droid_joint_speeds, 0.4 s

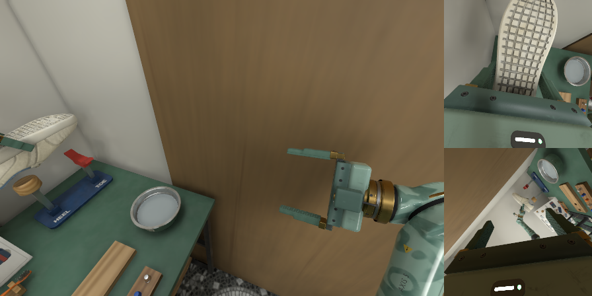R joints 18 -2 10 133 112 -119 127, 402 -89 1140, 34 92 -20, -55 2 -84, 110. L joints 79 82 -68 57 131 -80 -22, 484 667 1093, 55 -15 -83, -26 -96 0, 85. Torso joints 380. Base. Head 8 39. Camera 137 13 1428, 77 11 -63, 14 -99 0

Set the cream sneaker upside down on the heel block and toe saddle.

[0.00, 0.00, 0.00, 0.00, 0.00, 0.00, 0.00, 0.00, -0.05, 0.00, -0.01, 0.01, 0.01, 0.08, -0.05, 0.33, 0.000, 0.000, 0.000, 0.000, 0.00, 0.00]
